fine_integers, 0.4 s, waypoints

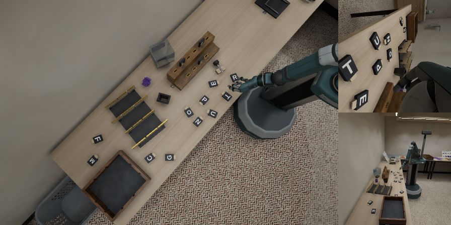R 284 -470 132, -23 -67 -71, 94 -33 1, 39, tips 15 10 124, 15 84 125, 6 44 74. Base. Camera 809 -593 1221, -16 -10 -98, -52 86 0
28396,-46965,13151,20787,14738,-8545,3857,1457,1009,12419,1477,8370,12530,642,4362,7374,0,0,0

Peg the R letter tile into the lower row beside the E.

28466,-46991,13108,20789,14752,-8580,3898,1471,979,12420,1480,8390,12531,643,4363,7385,8388,-739,-1867
